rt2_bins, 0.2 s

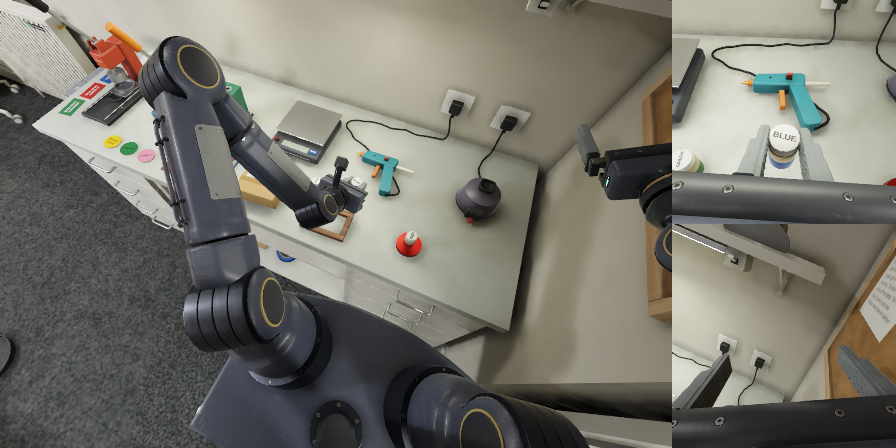R 498 -220 475, 97 16 -18, 22 -88 42, 110. L 487 179 123, 82 -9 -56, -11 -99 0, 28. Camera 31 27 778, 43 20 -88, 42 -91 0

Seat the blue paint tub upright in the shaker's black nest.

0 128 128 128 128 128 128 0 144 96 131 128 128 123 195
